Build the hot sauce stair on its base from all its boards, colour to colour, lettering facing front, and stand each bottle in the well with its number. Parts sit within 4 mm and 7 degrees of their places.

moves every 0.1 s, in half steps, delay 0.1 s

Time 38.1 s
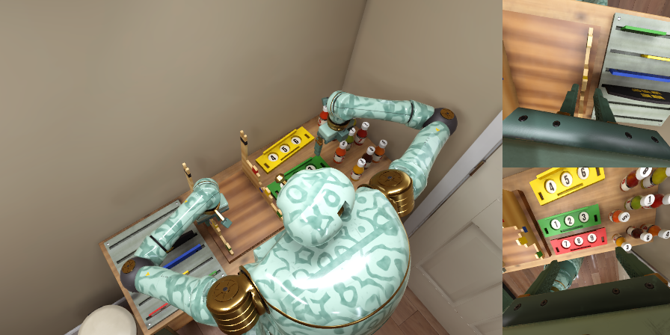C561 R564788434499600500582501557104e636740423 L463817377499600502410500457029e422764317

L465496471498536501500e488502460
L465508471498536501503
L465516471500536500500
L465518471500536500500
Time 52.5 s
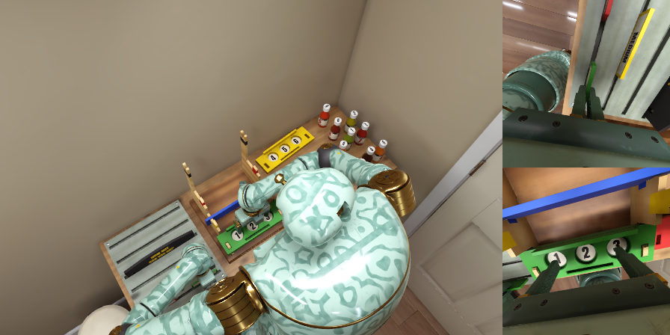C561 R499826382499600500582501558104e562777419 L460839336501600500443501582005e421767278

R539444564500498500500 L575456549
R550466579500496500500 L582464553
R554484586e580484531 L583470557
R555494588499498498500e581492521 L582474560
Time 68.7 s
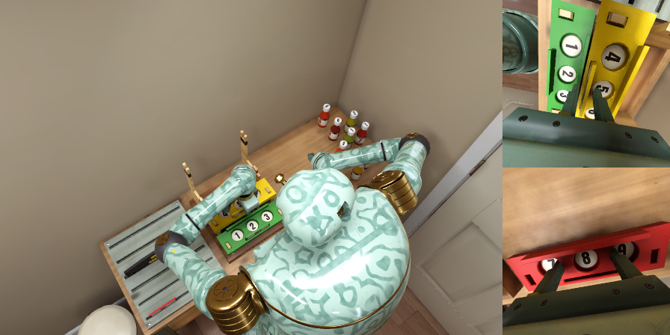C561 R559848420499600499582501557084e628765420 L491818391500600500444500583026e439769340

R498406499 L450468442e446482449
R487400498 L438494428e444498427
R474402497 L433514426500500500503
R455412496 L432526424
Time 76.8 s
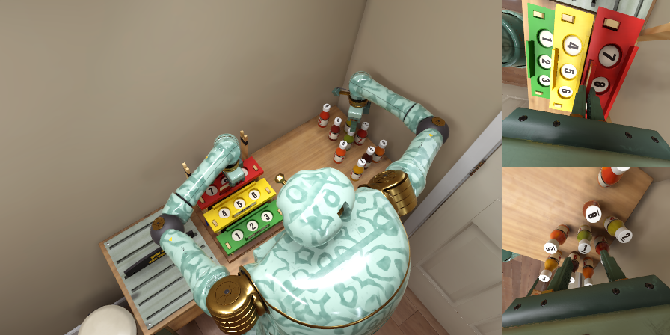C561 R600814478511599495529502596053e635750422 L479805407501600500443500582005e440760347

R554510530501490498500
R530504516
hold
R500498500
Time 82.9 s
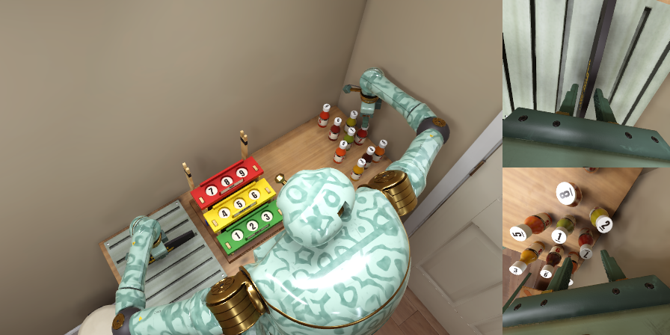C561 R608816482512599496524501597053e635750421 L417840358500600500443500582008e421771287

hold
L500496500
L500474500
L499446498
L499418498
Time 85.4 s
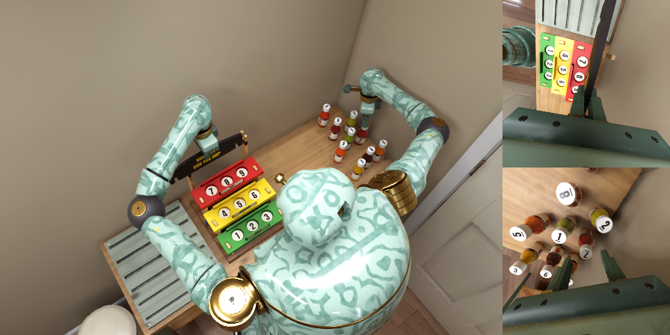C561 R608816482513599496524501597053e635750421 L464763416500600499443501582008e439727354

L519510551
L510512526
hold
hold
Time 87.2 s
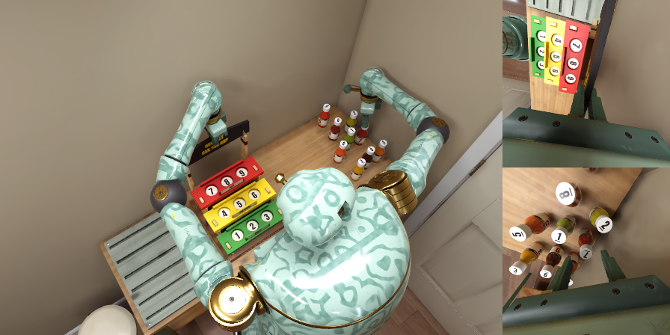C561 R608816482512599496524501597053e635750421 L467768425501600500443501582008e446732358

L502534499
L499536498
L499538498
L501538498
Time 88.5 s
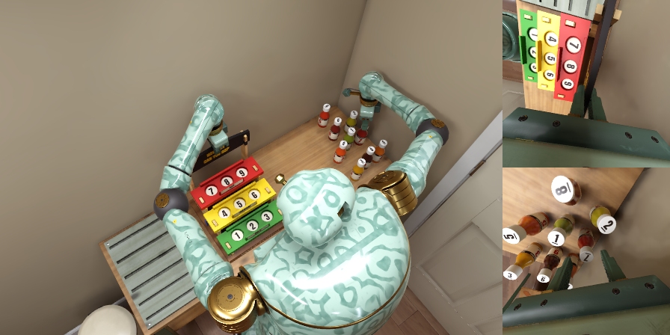C561 R609823481514599496525500597053e634753421 L468780425501600500443500582008e445741358

R503528497 L499504498
hold
R500498500
R500498500500500500460 L499504498500500500520
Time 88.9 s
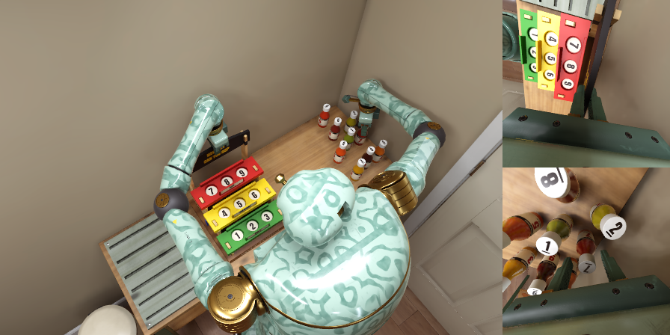C561 R609828481514599497526500597053e633755421 L468780425501600500443500582008e445741358

R500498500500500500460
R500498500500500500460
hold
hold
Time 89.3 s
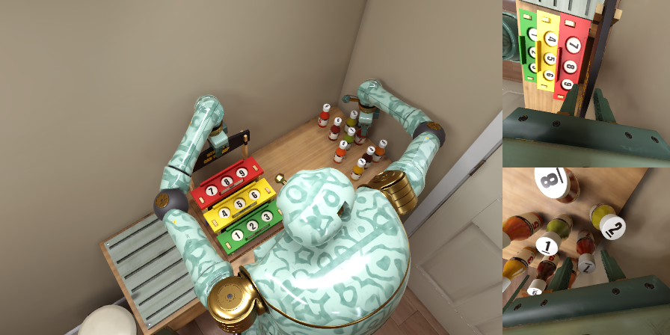C561 R609828481514599497526500597053e633755421 L468781425501600500443500582028e445741357

hold
R499500498500500500460
R499500498500500500490
R499494498500500500490 L500494500
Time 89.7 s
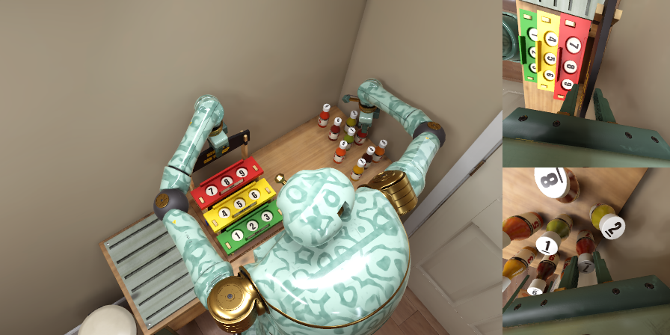C561 R610828481514599497526500597027e633755421 L468781425501600500443500582028e445741357

R500472500500500500490 L500466500
R500452500 L499442498
R501462498 L501454498
R500484500
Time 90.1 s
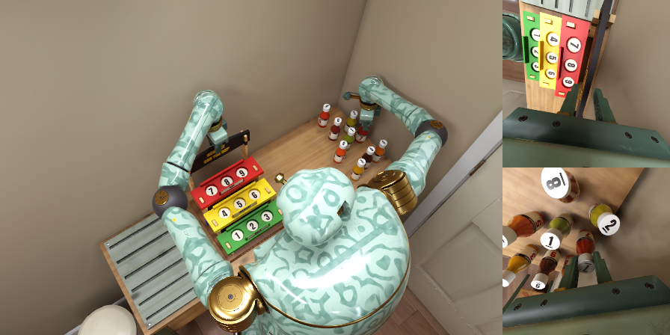C561 R609822481514599497526499597027e635752421 L468773425501600500443500582028e445735358

R498496501
hold
R501490498 L498496494
R501452498 L489474470
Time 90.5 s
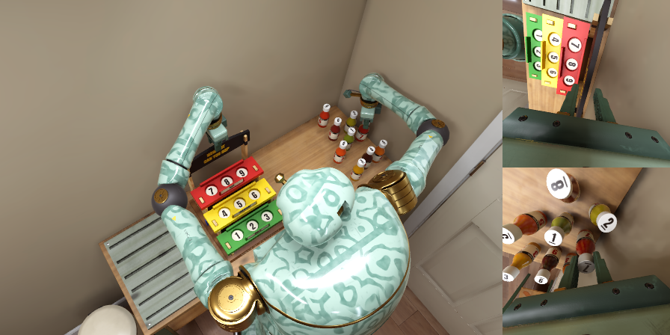C561 R609821481514599496526500597027e635751421 L468772425501600500443500582028e445735358

R498414501500496500500 L478460446500500500503
R495402497500484500500 L468482424
R490410495501472502500 L464516410499500498503
R480420489500464500500 L463538407e433536426
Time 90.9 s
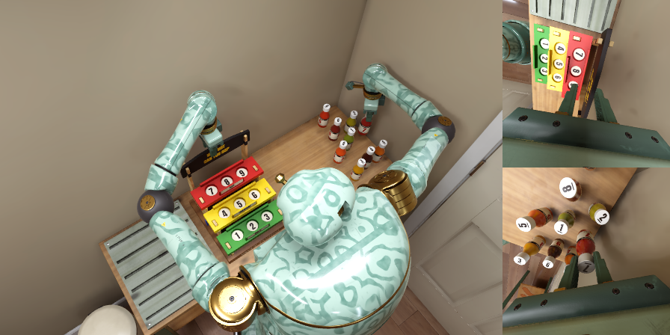C561 R609804481514599498518500598027e639744420 L463768412500600501443500582032e431733346

R467430480500462500500 L463544409e443542425
R452444472498462501500 L464544410498500501500
R444458464498464501500 L464542410498500501503
R436472460500464500500 L463542409
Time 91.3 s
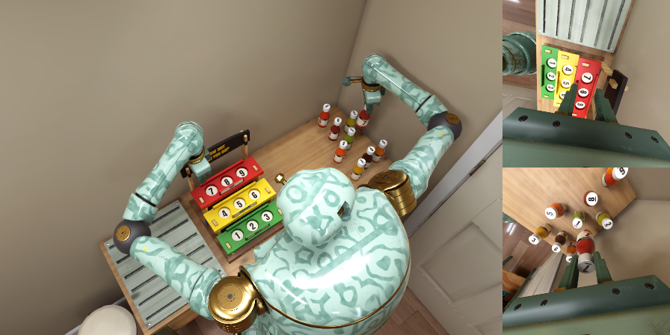C561 R601791476514599501489500599027e639741420 L455778393500600501443499582035e420741329

R434480459500462500500 L463542409
R432486457498462501500 L465542408e475536405
R432490457499462502500 L465542408498500499503e480532400
R433490457501462502500 L463542409e485520396
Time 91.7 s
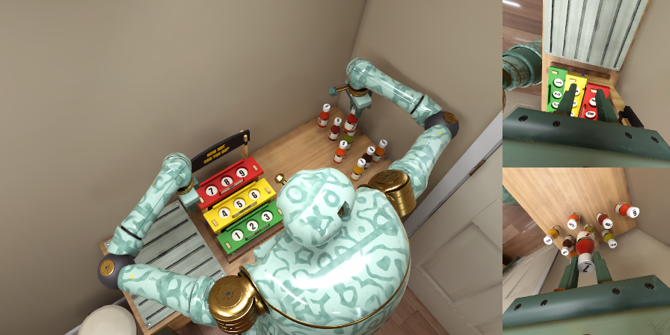C561 R586787467513599505462500592027e636743422 L447787373501600501443500582038e413748308

R433490457500462500500 L465540408e492516392
R432490457498462501500 L466538410
R432490457498464501500 L467536414
R432490457500464500500 L473530427
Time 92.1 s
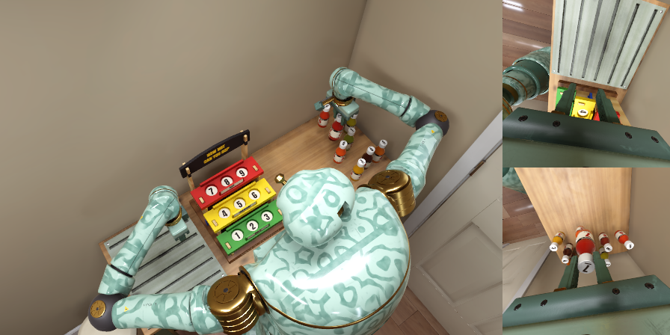C561 R571785458511599509436500577027e630745426 L439796354501600500443500582038e413750284

R432488457501462502500 L480522443
R430488458499462502500 L489512468
R430490460498464501500
R430490460500464500500
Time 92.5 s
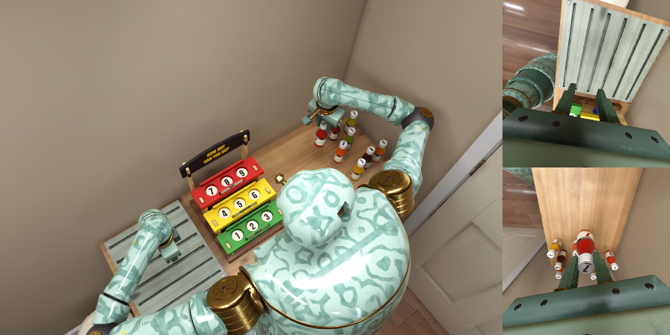C561 R556783448508599512417500556027e619747432 L435800344501600500443500582038e414748274

R430490460500462500500e442496523 L500500500
R430488458498462501500e444488522
R430488458499462502500e441490519
R430490460501462502500e438490516
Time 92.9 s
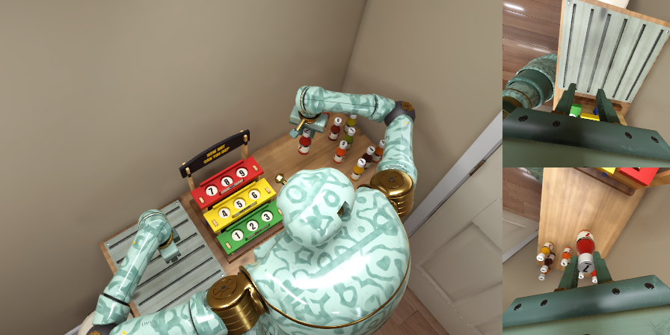C561 R540781439505599513405500530027e606746436 L435800344501600500443501582038e414748275

R429490462500464500500e431492514
R429488462498464501500e430498510
R429488462499462502500e431496505
R429490464501462502500e432490503
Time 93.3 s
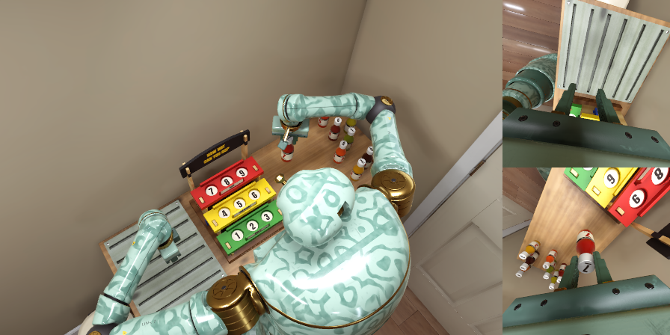C561 R524779431501599513400500502027e590744439 L435800344501600500443501582038e414748275

R427490465501464502500
R427488465501464502500
R427488465500462500500
R426490467500462500500e428494487
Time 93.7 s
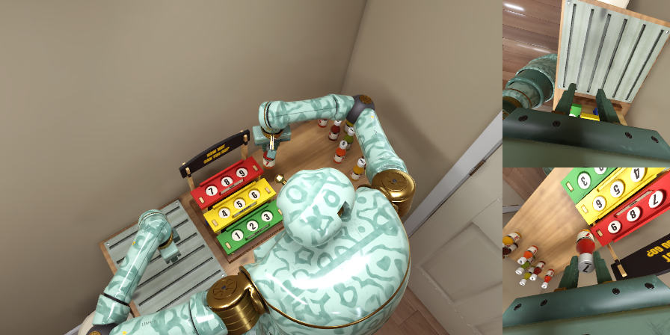C561 R508777423496599513404500473027e574744437 L435800344501600500443501582038e414748275

R427490469499462502500
R425488470499464502500
R425490470501464502500
R425490470501462502500
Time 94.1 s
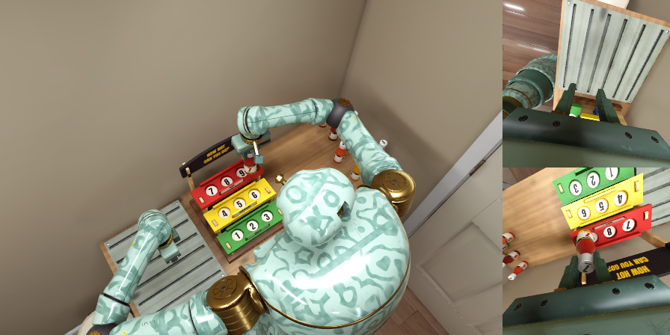C561 R492775416493599511415500447027e558744433 L435800344501600500443501582038e414748275

R425490472501462502500e434502467
R425492472501462502500
R425496472501462502500
R427506471498464501500
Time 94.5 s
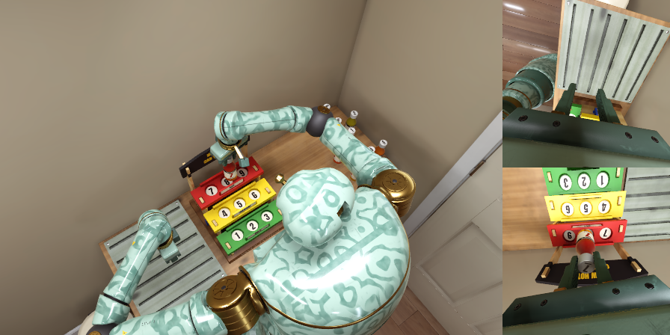C561 R475773410490599509434500425027e543745424 L435800344501600500443501582038e414748275

R434518473498466501500e449518454
R453528480501470502500e467522466
R474534491501476502500
R491522496
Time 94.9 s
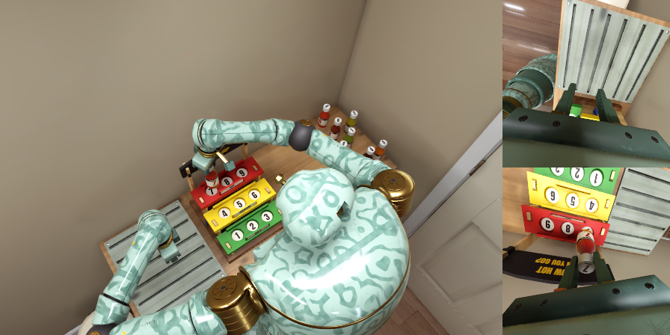C561 R462778405488599506455500411027e535750416 L435800344501600500443501582038e414748275

hold
R502500499500500500500
hold
hold
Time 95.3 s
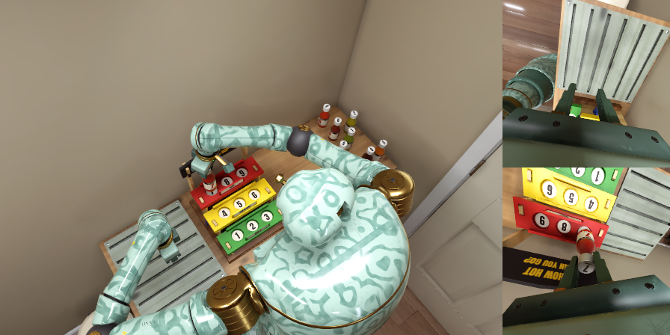C561 R461780404488599505458500409027e535751415 L435800344501600500443501582038e414748275

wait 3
R502496501
L502500501
R502498499
hold
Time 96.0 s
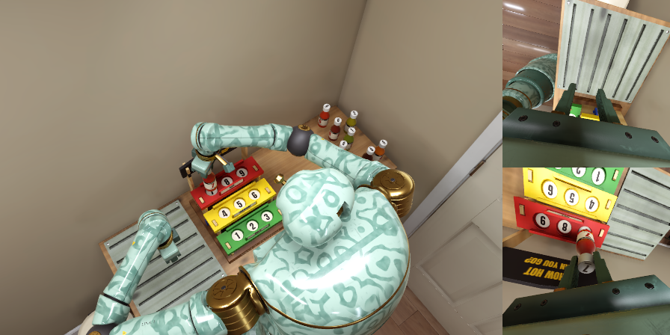C561 R462780405488599505457500410027e535751415 L435800344501600500443501582038e414748275

hold
R502520499501502504500
R500540500503502503500
R500536500502502501500
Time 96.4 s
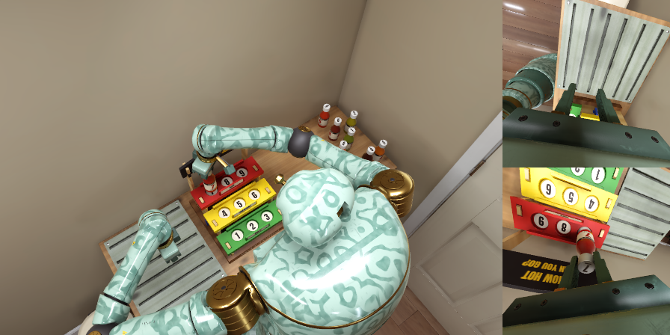C561 R462785405486599506457500410027e536755415 L435800344501600500443501582038e414748275

R500524500
R502520499
R502520499
R502510499
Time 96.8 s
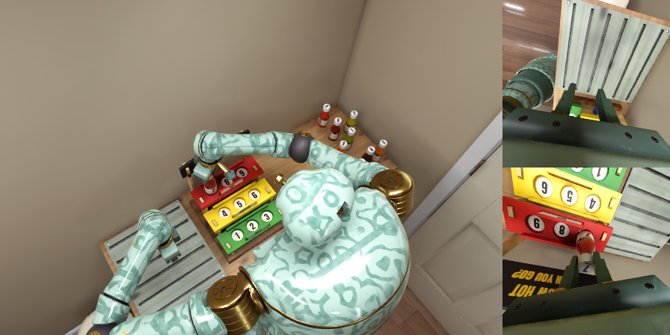C561 R461790405486599507456500410027e537759414 L435800344501600500443501582038e414748275

hold
R502502499
hold
R502502499500500500513
hold
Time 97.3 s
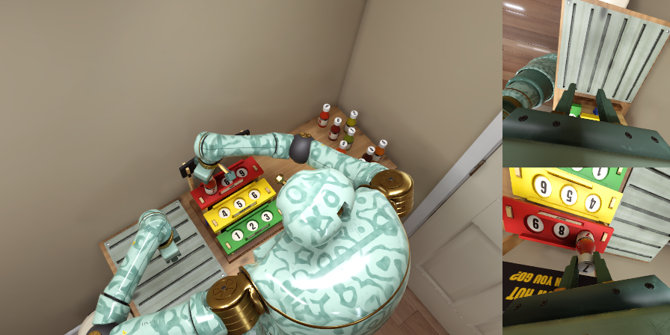C561 R462790405486599507456500410031e537759414 L435800344501600500443501582038e414748275

hold
hold
R502494499
R503464497
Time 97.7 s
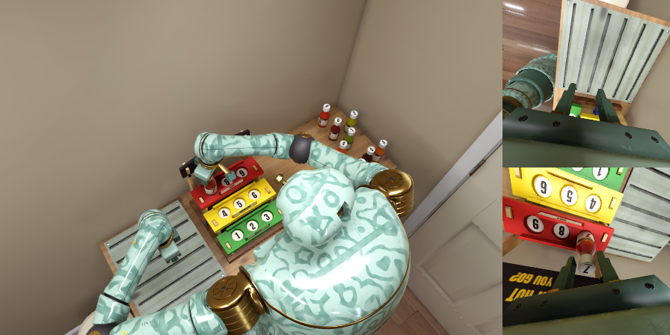C561 R462790405486599507456500410040e537759414 L435800344501600500443501582038e414748275

R512436497500502500500
R531438506500516500500
R552458516500530500500
R570486526501536502500 L502498499
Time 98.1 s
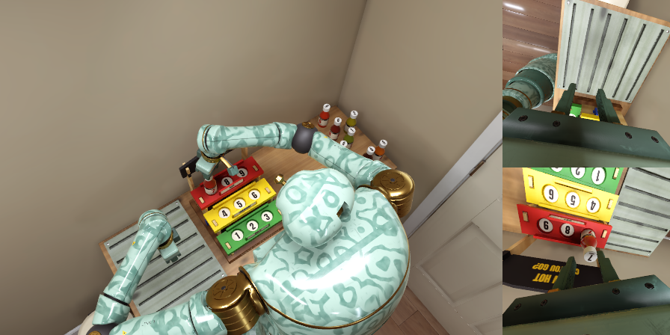C561 R468779406486599509446500416040e541750421 L435800344501600500443501582038e414748275

R579508529501538502503e568498547
R584518530500538500500e572502542
R584520530500538500500e576500539
R584522532502538499500e576498534
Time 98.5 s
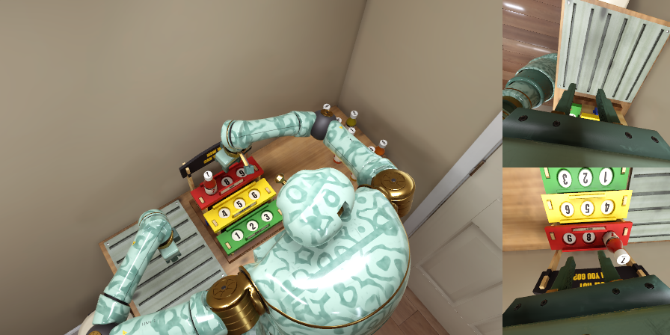C561 R485781413488598514424499434043e556749431 L435800344501600500443501582038e414748275

R584522532502538499500e577498530
R584522532500538500500e578498525
R584522532499538498500e579498521
R584522532501538498500
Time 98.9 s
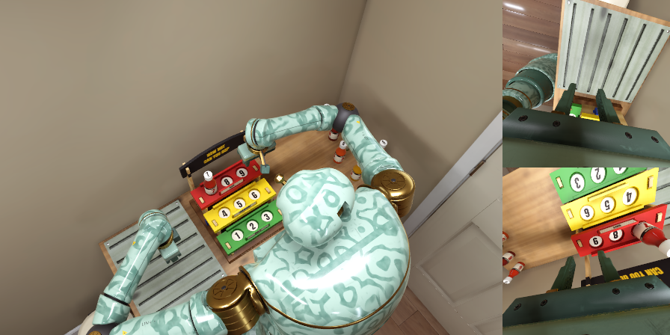C561 R504786420491598517409499458043e574749436 L435800344501600500443501582038e414748275

R585522530502538499503
R585522530502538499500
R585522530502536499500
R584520530502536499500
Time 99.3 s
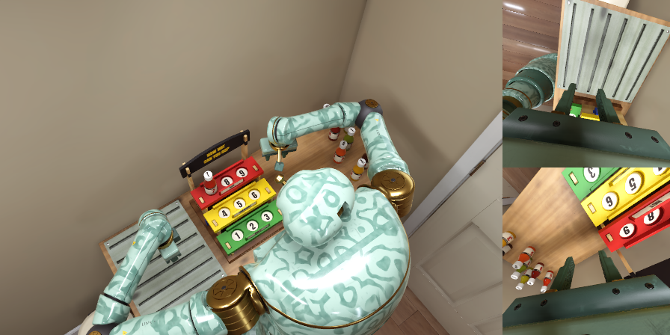C561 R522791427496598521401499485046e592748438 L435800344501600500443501582038e414748275

R584520530501538498500e578502490
R584520530501538498500
R584520530502536499500
R583522528502536499500
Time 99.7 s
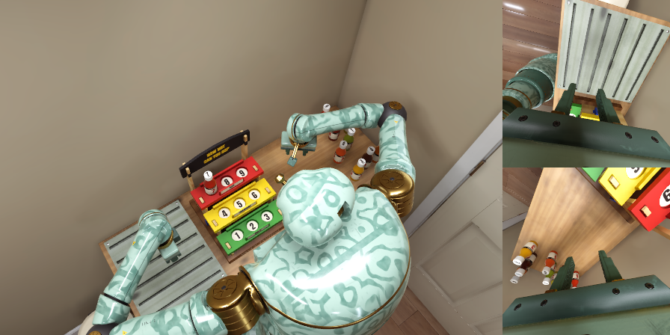C561 R540796433503598522401500514046e610748435 L435800344501600500443501582038e414748275

R583522528501538498503
R584520530501538498500
R584520530502536499500
R585520528504536499500
